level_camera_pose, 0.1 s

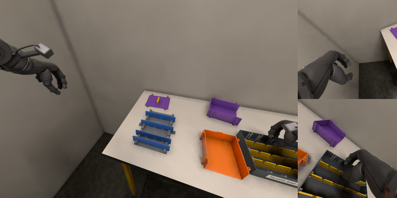R 512 414 267, 4 99 9, 38 -10 92, 23, tips 15 28 124, 24 66 126, 6 66 125, -10 40 66, -22 39 59. L -352 223 376, -1 99 10, 15 10 -98, 23, tips 15 -28 124, 24 -65 125, 6 -65 125, -10 -40 66, -22 -39 60. Base. Camera 497, -1 60 80, 100 1 0
R628604317504599509538490592023t500500500i500500500m500500500r500500500l500500500 L412556344499599510515510402023t500500500i500500500m500500500r500500500l500500500 B500500500

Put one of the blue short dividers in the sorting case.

R618597321504600509538490592023i500501500 Li499500500l501500500
